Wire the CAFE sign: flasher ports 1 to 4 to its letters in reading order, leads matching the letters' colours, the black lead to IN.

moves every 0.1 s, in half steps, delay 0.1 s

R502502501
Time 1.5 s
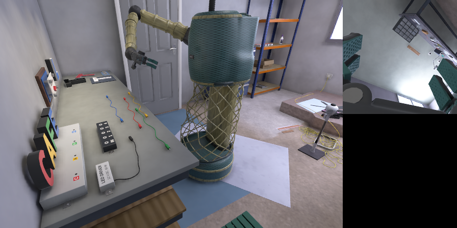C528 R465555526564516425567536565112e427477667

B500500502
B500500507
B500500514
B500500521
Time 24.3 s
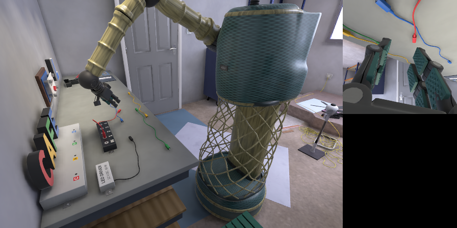C528 R413600482517569571409483538040e475472485

R479542585540474472500
R481544581540474472500
R484550572537478475500
R489560561531482478500
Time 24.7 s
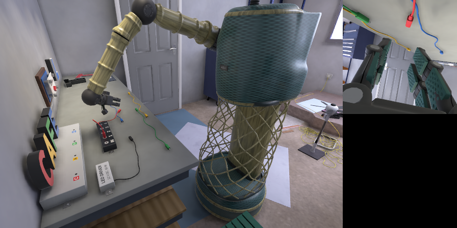C528 R409609499515542589402496518040e470491480

R494558543518488488500
R501548529
R503526514
R501510507
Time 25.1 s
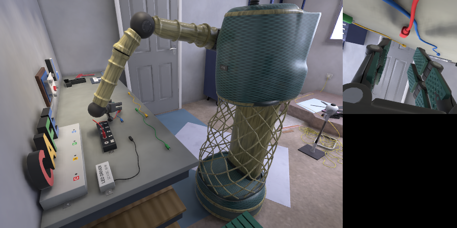C528 R408619505512534593401500513040e468501479

hold
hold
R503506503500500500484
R505510504
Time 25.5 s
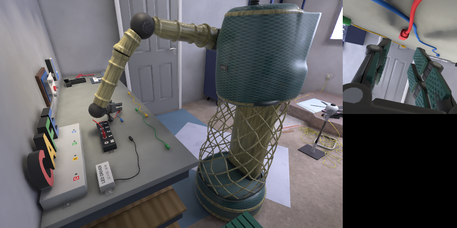C528 R408619505512534593401500513036e468501479

R505516504499502497500
R503516503e493520506
R503516503500500500500e494520504
R501512503
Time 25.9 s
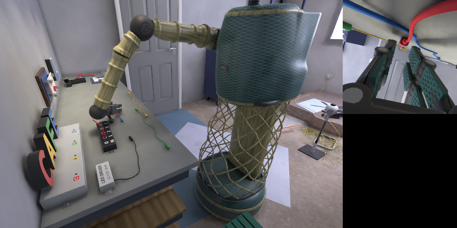C528 R409622506513534593401501514024e467504480

hold
hold
R503502503500500500476
hold
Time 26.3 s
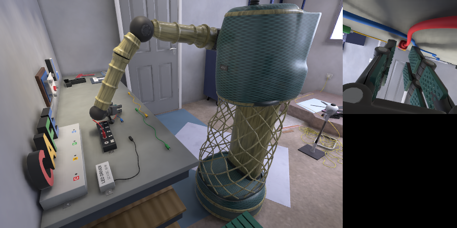C528 R409623506513534593401501514021e467505480

hold
hold
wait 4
R501478498497500501500
R501454492494500499500
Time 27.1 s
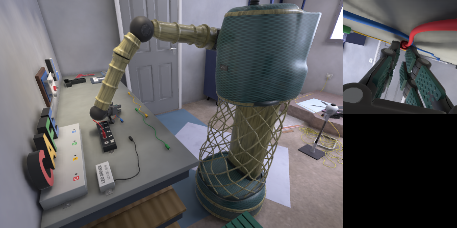C528 R409623506513534593401501514012e467503480

R500434470483498499500
R501428446474496500500
R500428424468494499500
R501432411464494498500
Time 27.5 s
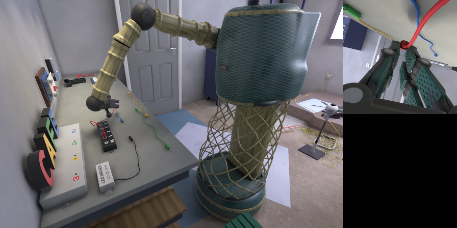C528 R409608496510547588401502511012e472484482

R502434405462494497500e514432523
R502440403462496497500e510444526
R500448398464496498500e508460521
R501458392462494497500e506474516
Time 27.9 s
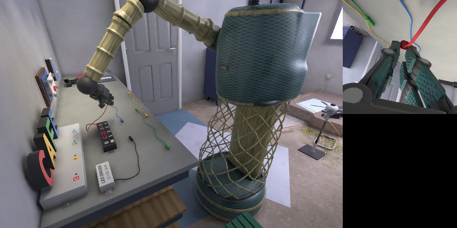C528 R409594474508569572400506505012e475469487

R502470388461494499500e502486512
R501478385461494499500e496498509
R501488385462494497500
R500496383462494497500
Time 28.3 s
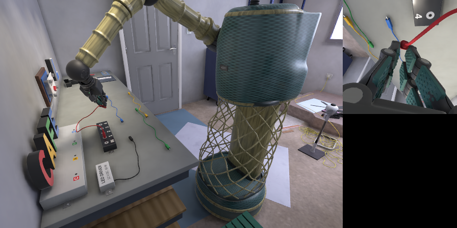C528 R409587449505586550400507498012e476466490

R500504383461494499500
R503508382461494499500
R502508383461494499500
R501510381460494498500
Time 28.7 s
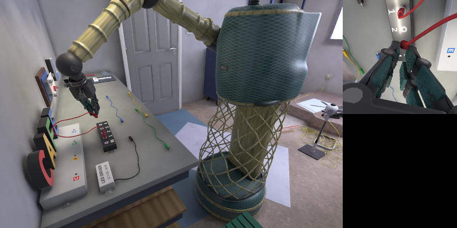C528 R409587425505596528401508492012e474469489

R501512381460494498500
R501510381460494498500e480560487
R502508383461494499500e480566485
R501510385461494499500
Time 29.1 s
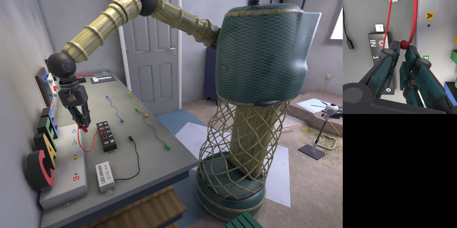C528 R409588395506600497401505484012e470481486

R502510390461494499500
R501508400466496498500
R502506425472498499500
R502506449480498500500
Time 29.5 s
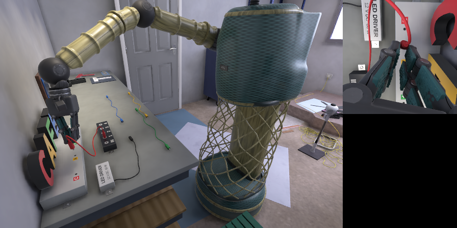C528 R409590371508596473402502479012e469492482

R501506477489498500500
R501504494
hold
hold
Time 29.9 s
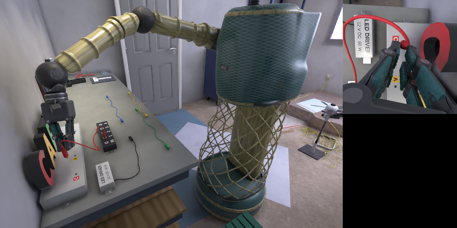C528 R409590366508594467402500478012e468495481

R502502505
hold
hold
hold
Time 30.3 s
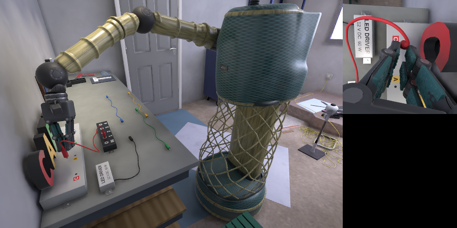C528 R409590366508594467402501478012e468495481

hold
hold
hold
R505518504501500503500
R508540506505500504500
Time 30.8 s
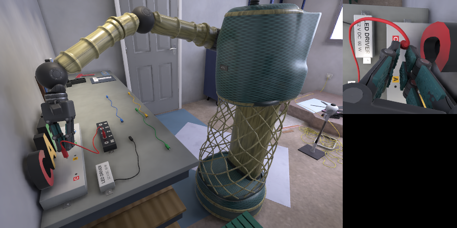C528 R409590366508594467402501478012e468495481

R508556506505500504500
R507562505504500506500
R507558505
R505546504501500503500
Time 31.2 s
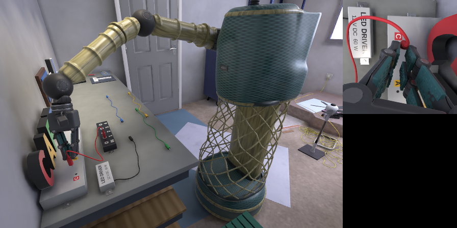C528 R410601367505595470402498478012e469499478

R503532503
R501522503
R501516503
R501516503
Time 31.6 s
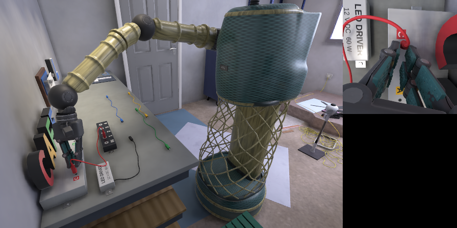C528 R410610367504595470402497478012e469504477

R500514504
hold
R501512503
hold
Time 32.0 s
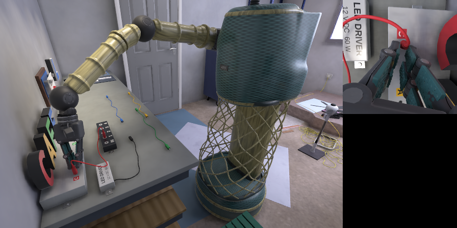C528 R410611367504595470403497478012e469504477

hold
R501512503
R501516503
R501518503
R502522501
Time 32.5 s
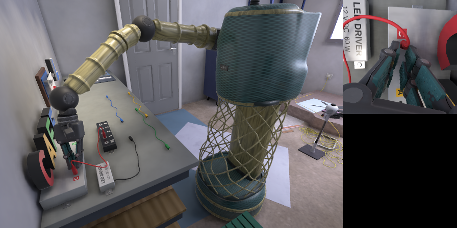C528 R410611367504595469402497478012e468505477

R502524501
R502524501
hold
hold
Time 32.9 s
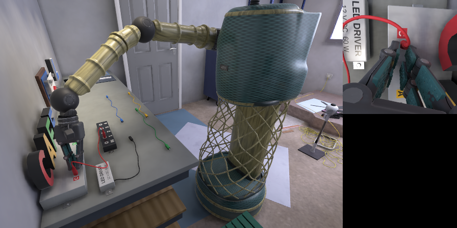C528 R410612367504595469402497478012e468506477

R502508501
R502498501
R502496501
hold
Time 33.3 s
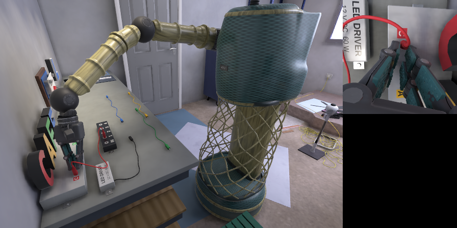C528 R410612367504595470402498478012e469505476

hold
R501500503
R501502503500500500516
hold
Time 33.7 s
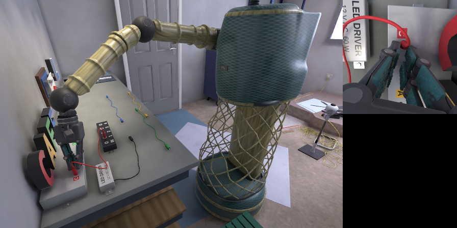C528 R410612367504596471402497478013e469505476

hold
hold
R502494505
R501472507
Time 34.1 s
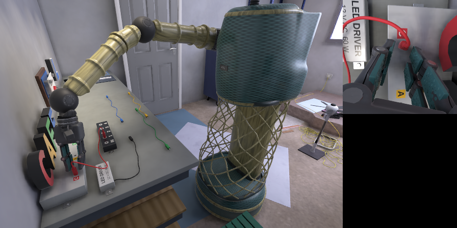C528 R410612367504596471402497478028e469505476

R500446511500500500511
R499418517
R501402524501504498500e499448522
R507404540504516485500e499450528
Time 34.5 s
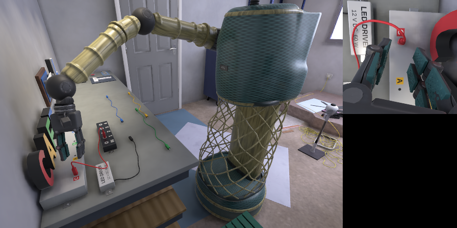C528 R410596370504596471402498479039e469492481

R514416558508530471500e495456533
R523444577512538466500e488464543
R532468592514540462500e483470554
R536480598513540460500e482474558
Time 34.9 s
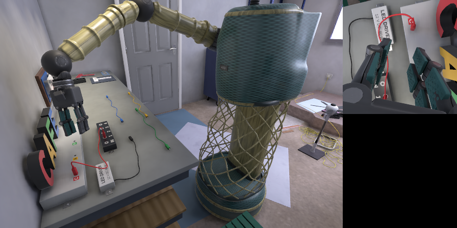C528 R415582385519595475403521506039e467480493

R534482597513540460500e484476563
R536486598513540460500e482482566
R535488600513542460500e481486570
R535490600513542460500
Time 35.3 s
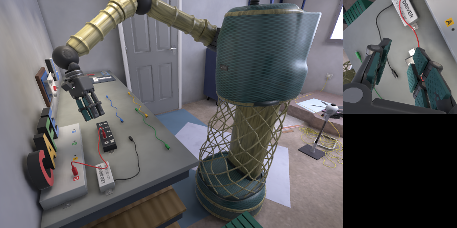C528 R423578406538589474420546538039e463472511

R535494600513540460500
R535498600513540460500
R535500600513542460500
R535500600515542461500
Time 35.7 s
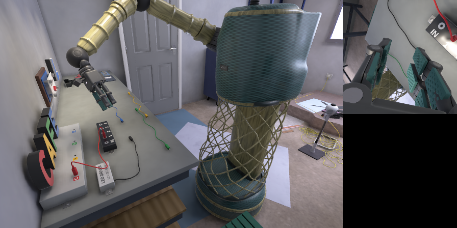C528 R431577427553578467452560563039e461468531

R535500600513540460500
R535502600513540460500
R534504599513540460500
R534508599513540460500
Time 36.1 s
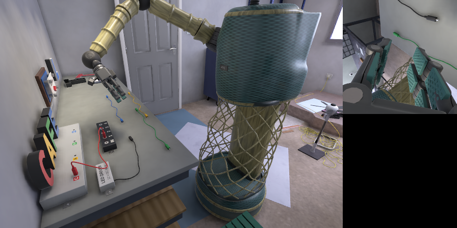C528 R438577445561566457487562577039e461466546

R532514598513542460500
R533522597514540462500
R533530595512540462500
R531540590512540462500
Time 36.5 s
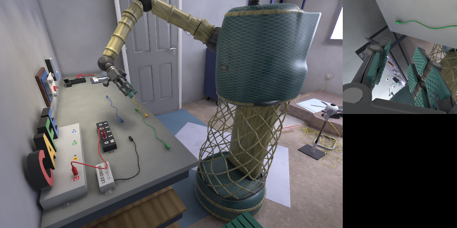C528 R446581468562551440535550579039e463468573

R528548586512540462500
R523560577512540462500
R524570571514540462500
R521574563514540462500
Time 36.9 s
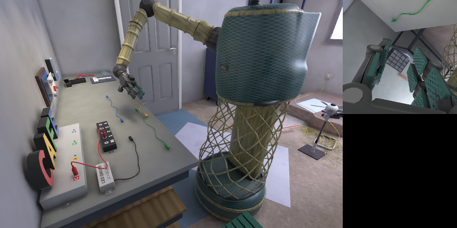C528 R451592483556541428566531568039e464474587

R520578559511540464500
R520584545510536467500
R519586528509530473500
R514572508506516485500
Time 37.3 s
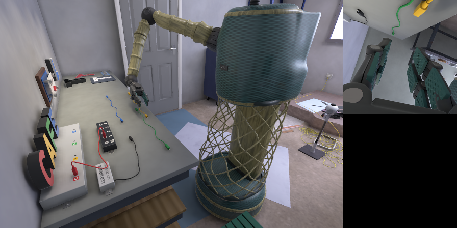C528 R456612494542534416589503545039e464490600

R510552498502506494500
R506530496
hold
hold
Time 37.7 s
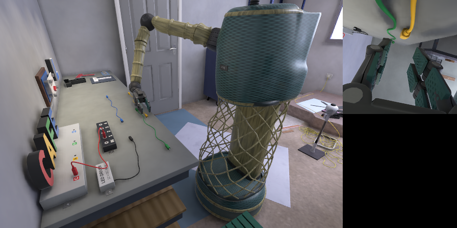C528 R457619494540533415590500543039e462496599

hold
hold
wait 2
R500500500
hold
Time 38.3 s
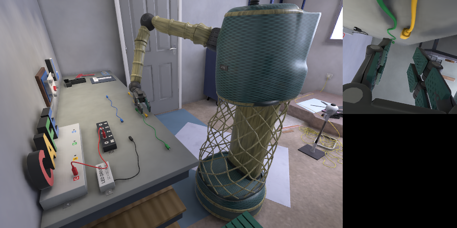C528 R457619494540534415590500543039e462495599

hold
hold
R501506503500500500485
R502512501
R501516498
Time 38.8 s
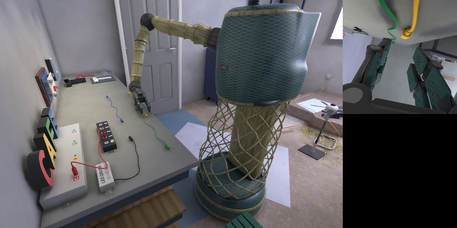C528 R457619493540534415590500543035e461496598

R502518501
R501518503
R501514503
hold
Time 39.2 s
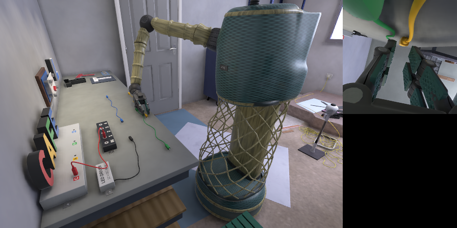C528 R457622493540534415590500543024e460498597

hold
R501500503502500501476
hold
hold
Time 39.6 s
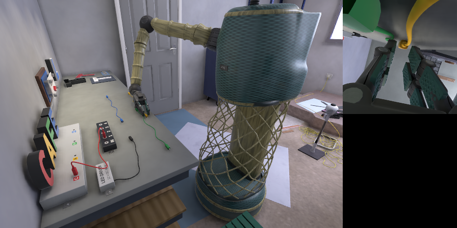C528 R457623493540535415590500543012e460498597

hold
hold
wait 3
R498482499499498502500
R495460496501496507500
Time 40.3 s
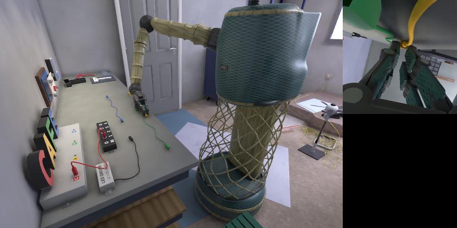C528 R457623493540535415590500543012e460498597

R489452485507488518500
R482456471512478529500
R472468460515472537500
R467478455515470541500
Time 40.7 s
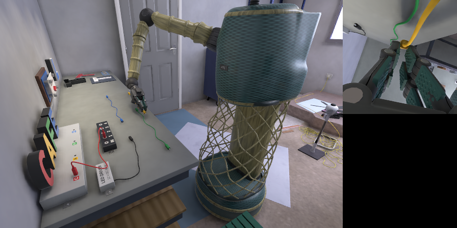C528 R455614489543544421585509551012e461486592

R466482453515470541500
R466484453515470541500
R465486450515470541500
R466486448515470541500
